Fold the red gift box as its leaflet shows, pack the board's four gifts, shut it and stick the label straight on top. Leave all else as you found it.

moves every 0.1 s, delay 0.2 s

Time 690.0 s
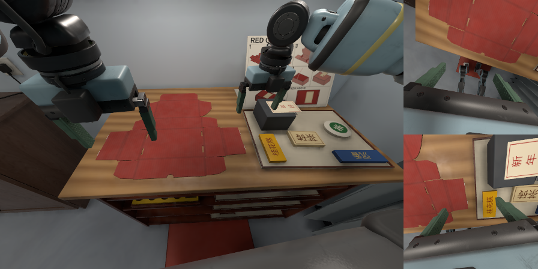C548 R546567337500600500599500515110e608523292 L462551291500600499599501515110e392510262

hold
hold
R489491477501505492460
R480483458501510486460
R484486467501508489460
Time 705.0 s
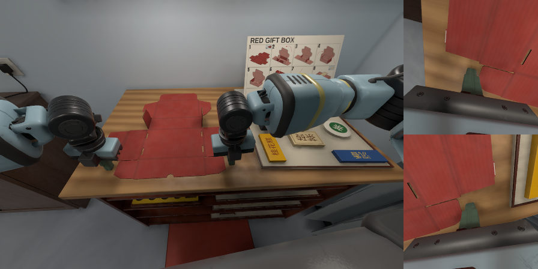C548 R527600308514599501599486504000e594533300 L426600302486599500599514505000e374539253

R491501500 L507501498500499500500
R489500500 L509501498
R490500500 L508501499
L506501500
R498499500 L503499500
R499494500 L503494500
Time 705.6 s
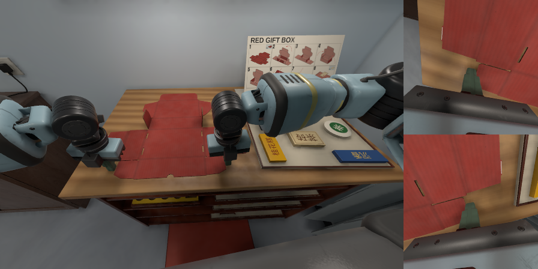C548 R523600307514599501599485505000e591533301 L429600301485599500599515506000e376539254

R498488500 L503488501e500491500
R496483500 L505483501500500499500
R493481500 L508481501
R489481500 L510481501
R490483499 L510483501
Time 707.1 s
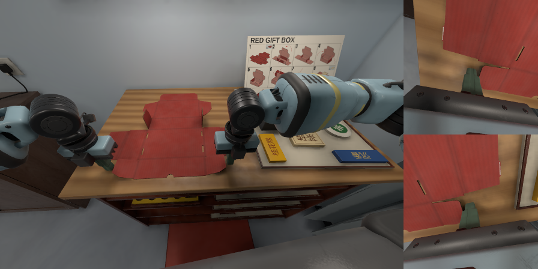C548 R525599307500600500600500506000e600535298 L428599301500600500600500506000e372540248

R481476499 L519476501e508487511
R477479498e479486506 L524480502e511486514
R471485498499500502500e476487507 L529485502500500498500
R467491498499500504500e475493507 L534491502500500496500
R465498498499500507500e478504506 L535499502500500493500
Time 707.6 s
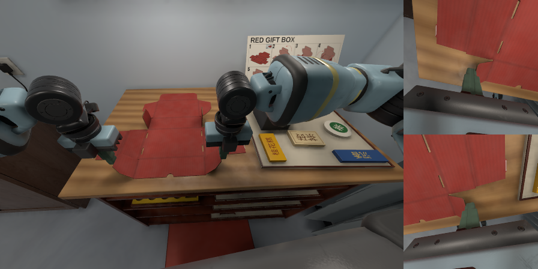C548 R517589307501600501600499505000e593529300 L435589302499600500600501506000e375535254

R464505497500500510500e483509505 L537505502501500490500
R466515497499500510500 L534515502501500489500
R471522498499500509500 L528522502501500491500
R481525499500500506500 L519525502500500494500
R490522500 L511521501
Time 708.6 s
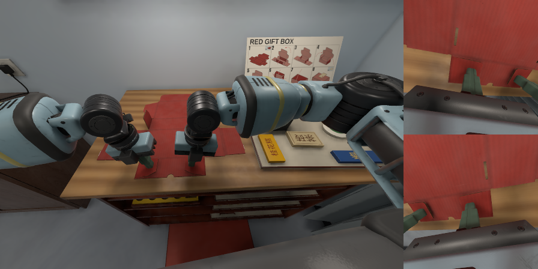C548 R493599306483599500598517505000e579539305 L459599304517599501598483505000e384543263

R499500500 L501500500
R498486500499499499500 L501486500500500501500
R499470500 L501470500
R502461501501500498500 L498460501500500502500
R509463505501500495500e499475498 L491463504500500505500
R528474517501500490500e507477496 L470475514499500510500e499481498
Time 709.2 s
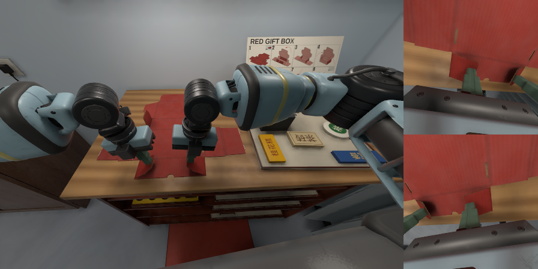C548 R493591306484599499599516506000e578535304 L460591303516599501599484505000e384540263

R548486530501500485500e517484495 L448486523499500514500e497484496
R558496535500500484500e522491494 L438495527499500516500e495491494
R561503535500500485500e524496494 L436503527499500515500e494496495
R561512532501500489500e530504492 L436512525499499511500e492502490
R558520528501500494500e535510491 L437520521500500507500e488508489
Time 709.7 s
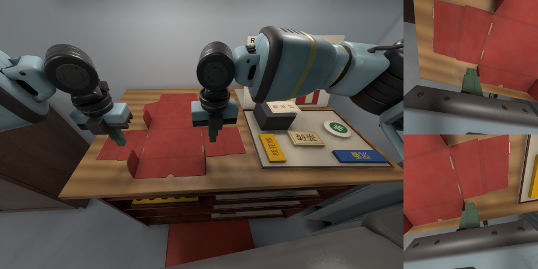C548 R513580318506600500600494506000e584525302 L438580313494600500600506505000e383530262

R556528524e537516490 L440528518e486512486
R551530522e533516488 L445531516
R533530514e521515492 L464531510
R515528506e509514497 L483530504
R503520502e501507500 L495521502
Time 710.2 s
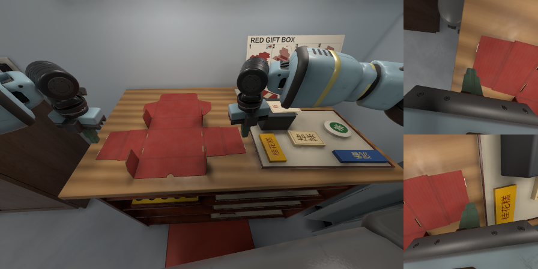C548 R544594332513599500599487506000e604531296 L406594323486599499599514505000e377535256

R500513500e499506501 L499514500
R499505500e499504501 L501506500
Re499503501
hold
hold
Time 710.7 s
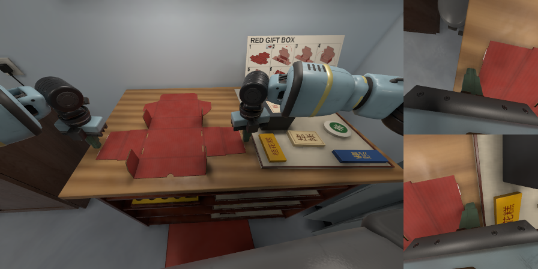C548 R545599333514599501599486506000e604534296 L405600324486599500599514505000e377538256

R500502499 L501502501
R499501500500501500500 L503500502
R496500499 L506500503
R492500499 L509500502
hold
L502499500
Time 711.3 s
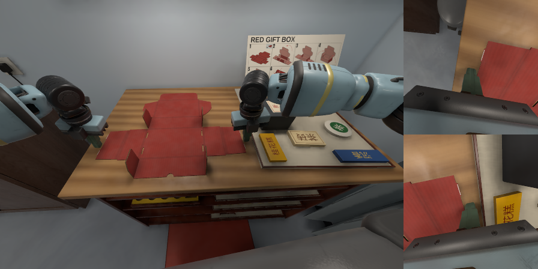C548 R544599332514599501599486505000e603534296 L406599325486599499599514505000e378538257

R498495500 L501494500
R498488500 L502488500
R496482500 L504483500
R493480499 L507481500
R489480499e493489502 L511480501
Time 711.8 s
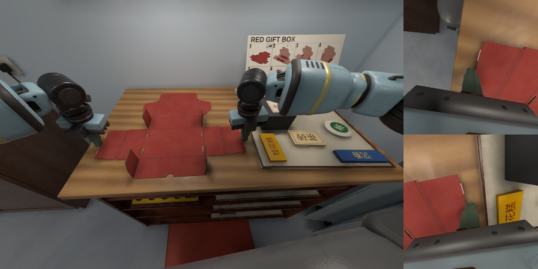C548 R543597332514599501599486505000e603533296 L407597324486599499599514505000e378537257

R487481499e491488503 L514482501
R484482499 L517483501
R485486499 L516487501
R495489500500499505500 L505490500500501495500
R505495501499500509540 L495495500501501491540
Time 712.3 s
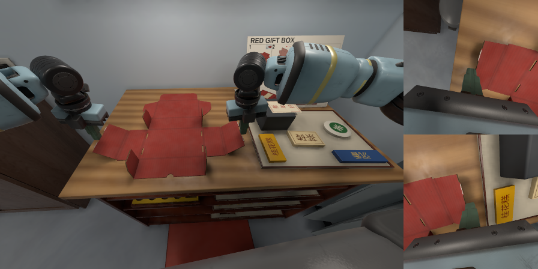C548 R539588332515599501599485505000e599529298 L411588325485599500599515506000e380533259

R504504500499500512540 L496504500501500488540
R495512499499500513540 L505512500501500486540
R489517499499500514540 L511518501500500485540
R487523500499500514531 L511522502500500487530
R491525500 L507525502501500492500e497511497
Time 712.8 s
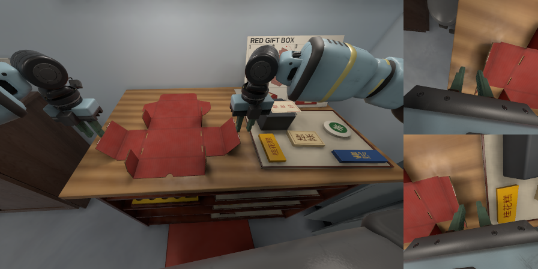C548 R538586333499600500600501505034e605531295 L412587325501600501600499505035e377535256

R495526499500500503500e501510500 L504526500
R498524499 L502520500
L500510501499500500500
L499504500
hold
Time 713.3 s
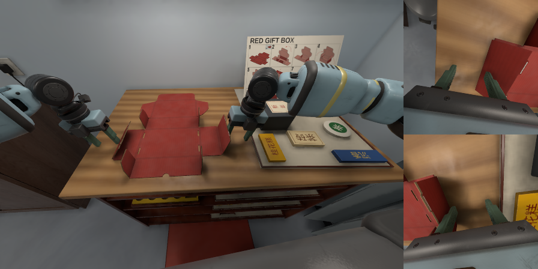C548 R534598332485599499599515505065e608538294 L416597325514599501599486505065e376541254

hold
R497493500 L501497500
R494486500 L502492500
R492482500500499500500 L504489501
R491483500 L505488501
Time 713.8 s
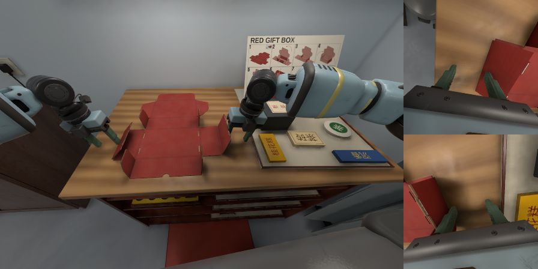C548 R534597332486599499599514505065e608537294 L416598325514599501599486505064e376541254

R485488500 L507490501
R479493499 L510494501
R476500498 L511496501
R477506498 L511497501
R485507499
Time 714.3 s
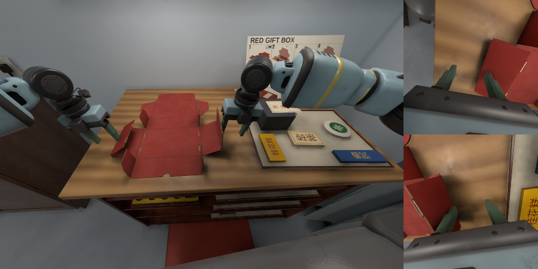C548 R528590332486599499599514506065e603534297 L419593326513599501599487505064e377539256

R495502500 L501498500
R507490501e505491497 L493489500
R514479501 L486479499
R513472500 L487472499
R509473500 L492473499
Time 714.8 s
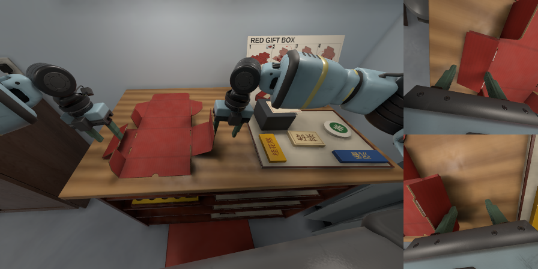C548 R523589332486599499599514506065e601533297 L419589326514599501599486505065e377537256

R504482501 L496482500
R501494500
hold
hold
hold
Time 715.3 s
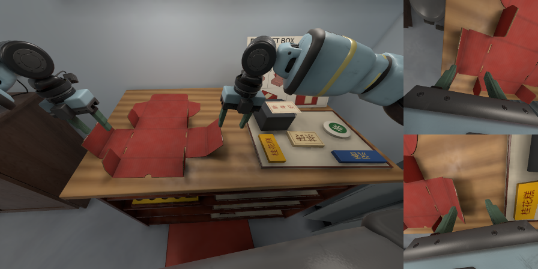C548 R527580332486599499599514506065e602530296 L416580326514599501599486505065e377534255

hold
R493504498500501500500 L484499504500502504500
R487509496500502500500 L470501507500504508497
R484511494500503500500 L477516505500503511500
R485510495500503500500 L494531502500501512497e505503507
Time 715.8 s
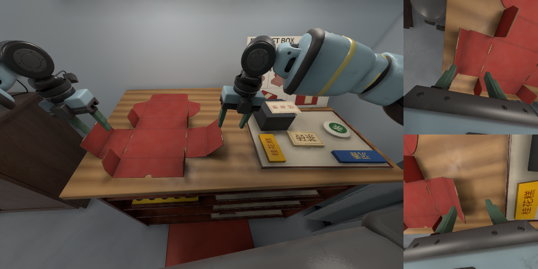C548 R525581332486599499599514505065e601530297 L414580326512599501599488504065e377534255

R488508497 L503527501500500509500e505504507
R491507499 L504514500500500505497
R492505499e495500502 L504508500500500502500
R492505500e494498502 L504507500500500502497
R493505500 L504509500
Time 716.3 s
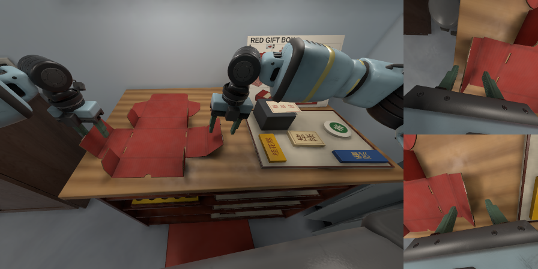C548 R518585329486599500599514502065e596532299 L409590327495600500600505501056e379535257

R494506500 L503508500500500501497
R496503500 L502505500
L501501500500500501497
hold
L500500500500500500497
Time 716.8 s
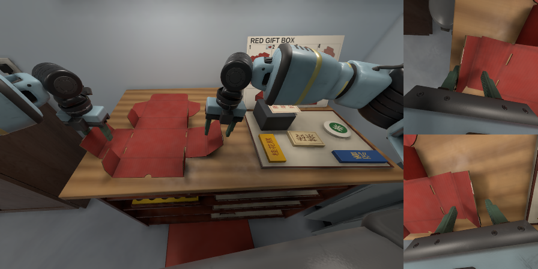C548 R515588329486599500599514502065e594532300 L411593328493600500600507501050e380537258

hold
L500500500500500500497
hold
L500500500500500500497
hold
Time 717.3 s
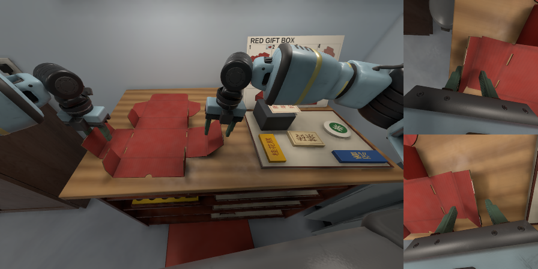C548 R515588329486599500599514502065e594532300 L411593328493600500600507501041e380537259

L500500500500500500497
hold
L500500500500500500497
hold
L500500500500500500497
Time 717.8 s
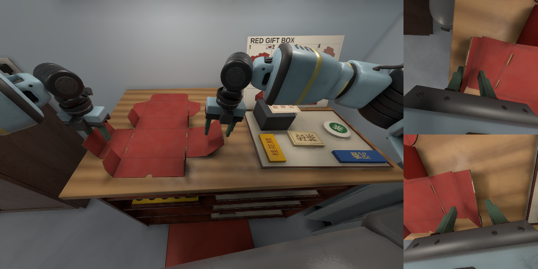C548 R515588329486599500599514502065e594532300 L411593328493600500600507501032e380537259

hold
L500500500500500500497
hold
L500500500500500500497
hold
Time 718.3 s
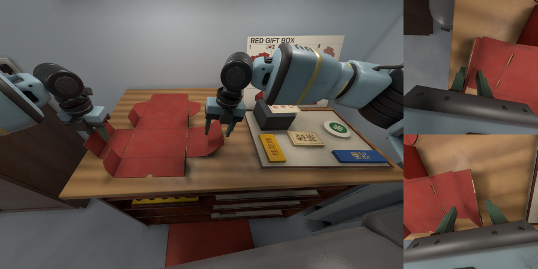C548 R515588329486599500599514502065e594532300 L411593328493600500600507501026e380537259

L500500500500500500497
hold
L500500500500500500497
hold
L500500500500500500497
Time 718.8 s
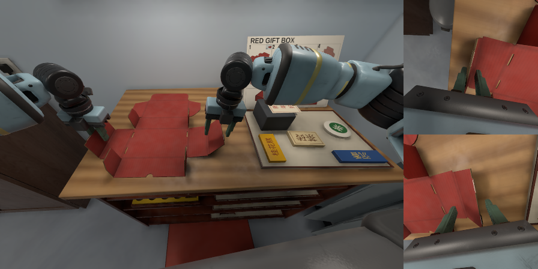C548 R515588329486599500599514502065e594532300 L411593328493600500600507501017e380537259

hold
L500500500500500500497
hold
L500500500500500500497
hold
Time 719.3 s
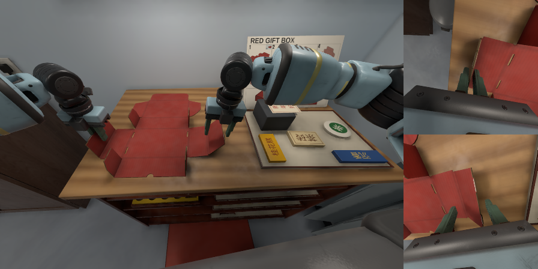C548 R515588329486599500599514502065e594532300 L411593328493600500600507501011e380537259

L500500500500500500497
hold
R498500500
R490499500
R481498500
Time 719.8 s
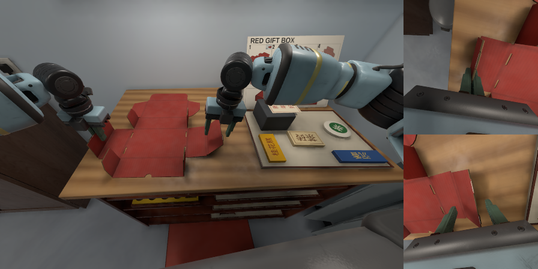C548 R515588329486599500599514502065e594532300 L411593328493600500600507501002e380537259

R477495499 L499500500500500500507
R476492499
R473494500 L500500500
R471499500
R470505499e473498504
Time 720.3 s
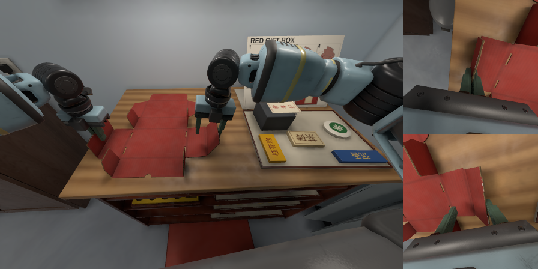C548 R506585329486599500599514502065e586531303 L411593328493600500600507501002e380537259

R472509499
R479509499
R488509500
R495505500
R500502500500500500497
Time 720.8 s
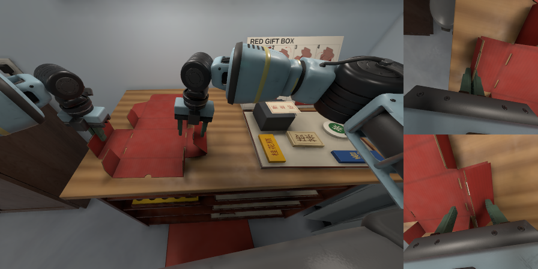C548 R492588329487599500599513502065e572532305 L411594328493600500600507501002e380537259

R510503500500500497500
R519506500500500493497
R524507501500500491500
R525507501500500491497
R526508501500500491500
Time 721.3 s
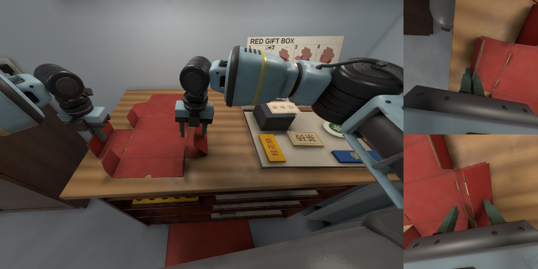C548 R495591329492600500600508502060e572533305 L411594328493600500600507501002e380537259

R524507500500500491497
R515504500500500494500
R505501500500500498497
hold
R500500500500500500497
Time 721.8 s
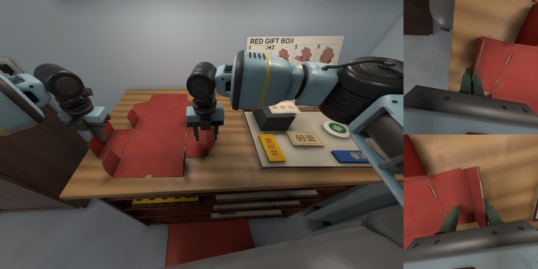C548 R507594329507600500600493502054e575532305 L411594328493600500600507501002e380537259

hold
R500500500500500500497
hold
R499500500500500500497
hold
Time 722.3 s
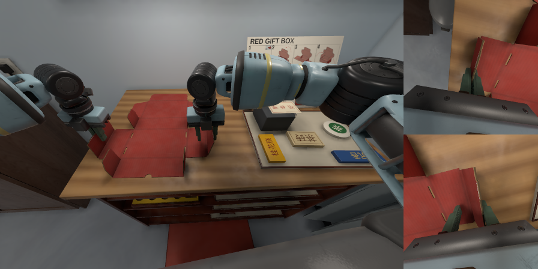C548 R507594329507600500600493502045e575532305 L411594328493600500600507501002e380537259

R500500500500500500497
hold
R500500500500500500497
hold
R500500500500500500497
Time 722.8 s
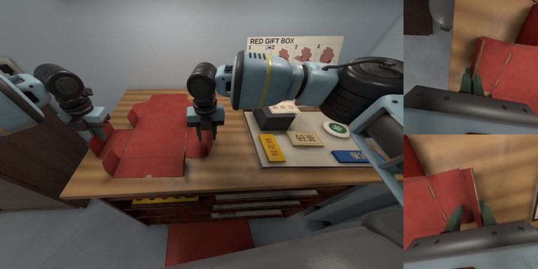C548 R507594329507600500600493502039e575532305 L411594328493600500600507501002e380537259

hold
R500500500500500500497
hold
R500500500500500500497
hold
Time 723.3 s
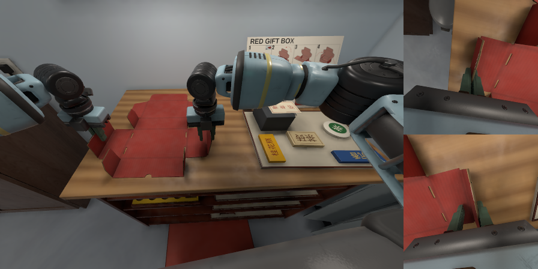C548 R507594329507600500600493502030e575532305 L411594328493600500600507501002e380537259

R500500500500500500497
hold
R500501500500500500497
hold
R500500500500500500497
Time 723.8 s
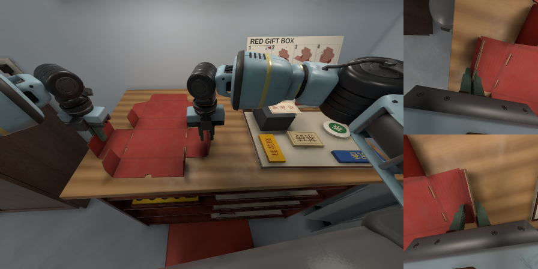C548 R507594329507600500600493502024e575532305 L411594328493600500600507501002e380537259

hold
R500500500500500500497
hold
R500500500500500500497
Re499497500
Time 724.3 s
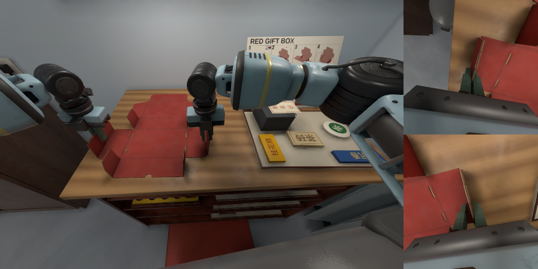C548 R507594329507600500600493502015e575532305 L411594328493600500600507501002e380537259

R500500500500500500497
R499500500
R499500501500500500497
R500500500
R500500500500500500497
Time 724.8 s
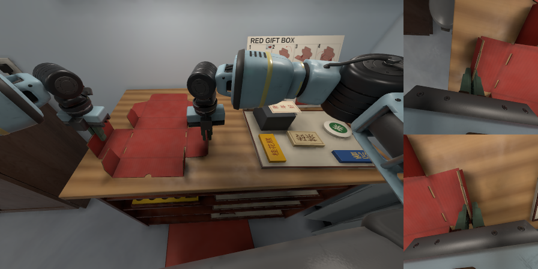C548 R507593329507600500600493502009e575531304 L411593328493600500600507501002e380537259

hold
hold
R500500500500500500507
R506499501 L506498499
R515495504500499500500 L518494498500499500500
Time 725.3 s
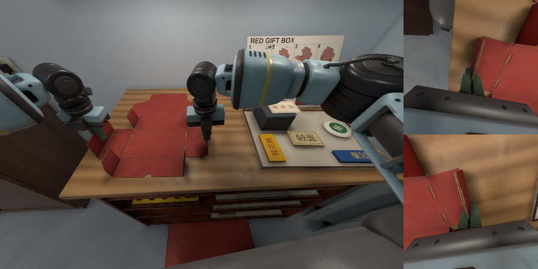C548 R507593329507600500600493501002e575531304 L411593328493600500600507501002e380537259

R522490505500498500500 L526490498500498500500
R522486504 L528486499
R518483503500499500500 L526484499500499499500
R513479502e511487496 L525482499500499499500e506497505
R503477501500499500500 L523481499e510488508
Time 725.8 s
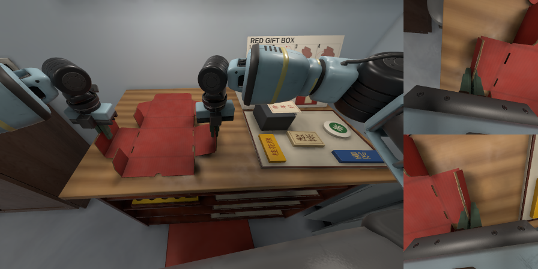C548 R514590331507600500600493504002e582530303 L419590327492600500600508504002e382535261

R491478499 L522479500
R482480499 L523479501
R479485498 L524483501
R482489499500500501527 L519487501500500499527
R490495499 L510493501
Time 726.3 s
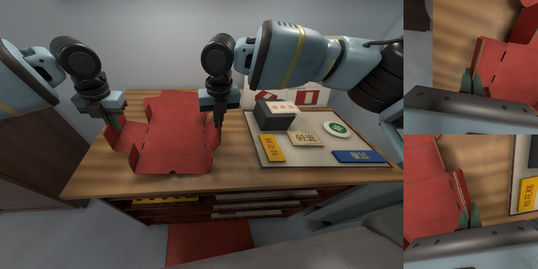C548 R515579331508600501600492505002e582523302 L432579327492600500600508505002e388530266

hold
hold
hold
hold
R501491500 L499490500
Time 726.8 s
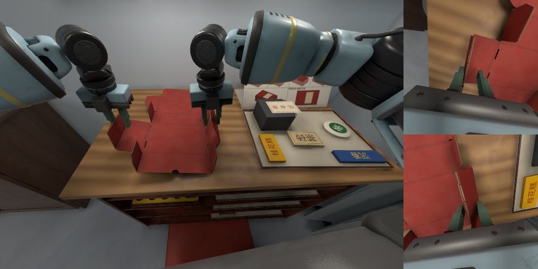C548 R510576331507600501600493505029e578522303 L437576327493600500600507505030e391528268

R503473501 L496473499
R504469501 L496469499
R502483499 L498484499
R501497500
hold
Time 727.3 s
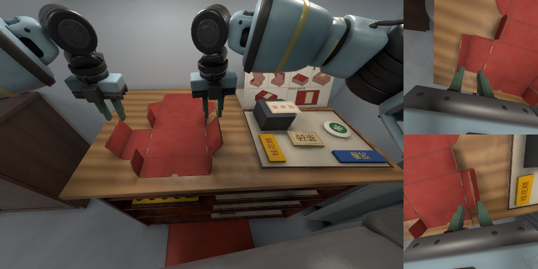C548 R511567331507600501600493505029e578518302 L436566327493600500600507505029e391525268

hold
hold
R485502500501483502511 L494507500500500498511
R470505501502465505522 L488515500500500496521e489507493
R462507500503458507500e483508504 L484519500500500495500
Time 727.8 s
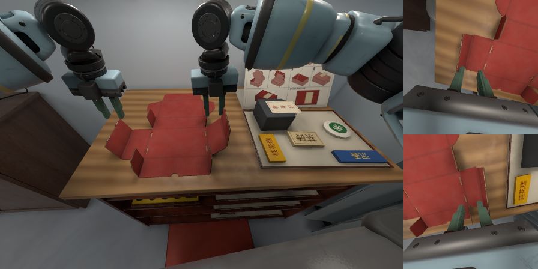C548 R511566331507600501600493505029e578518302 L436566327493600500600507505029e391525268

R463506500504458507519e485508503 L485517500500500495515
R464504500504458508500e485509503 L488517500501500496500
R464506500503457507511e482510503 L490520500
R464506499503458507500 L494521500500500500500
R463506498503458507510 L499523500500500502500
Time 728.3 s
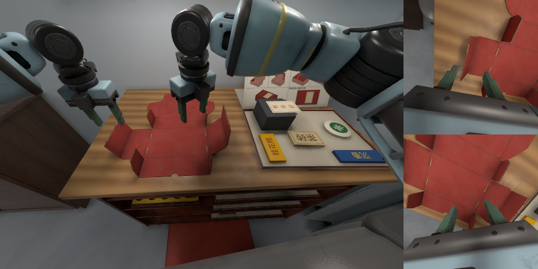C548 R493569331492600506572501570063e570522303 L429575327501600500600499505059e385529263

R466510499503460507500 L502524500500500504500
R471518499503465506500 L503522500500500504497
R481536499502477504500e491522501 L503516500499500503500
R490551499501489503500e497526502 L503509500500500502497
R497554500501496501500 L503507500
